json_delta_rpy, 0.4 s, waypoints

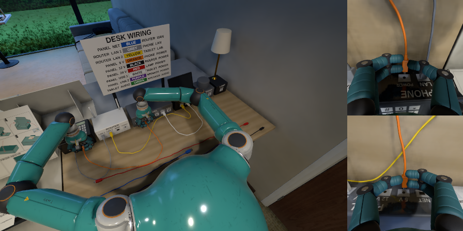R 555 -22 34, 2 0 -100, -8 100 0, 5, tips 0 -13 129, 12 9 130, -12 10 131. L 564 339 31, 2 7 -100, 3 100 7, 6, tips 0 13 129, 12 -11 130, -12 -11 130. Base. Camera -67 132 754, 61 -34 -72, -50 -87 -1

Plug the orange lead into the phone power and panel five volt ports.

{"right": {"position": {"x": 7.1, "y": -1.0, "z": -1.1}, "rotation": {"roll": 0.0, "pitch": 0.0, "yaw": -0.5}, "grip": 0.00, "thumb": {"thumb_x": 0.0, "thumb_y": 15.0, "thumb_z": -10.0}, "index": {"index_x": 0.0, "index_y": -11.8, "index_z": -7.1}, "middle": {"middle_x": 0.0, "middle_y": -14.0, "middle_z": -8.1}}, "left": {"position": {"x": 6.9, "y": -0.1, "z": 0.9}, "rotation": {"roll": -0.4, "pitch": 0.9, "yaw": -0.5}, "grip": 0.00, "thumb": {"thumb_x": 0.0, "thumb_y": -13.7, "thumb_z": -8.5}, "index": {"index_x": 0.0, "index_y": 12.1, "index_z": -6.7}, "middle": {"middle_x": 0.0, "middle_y": 11.4, "middle_z": -7.0}}}
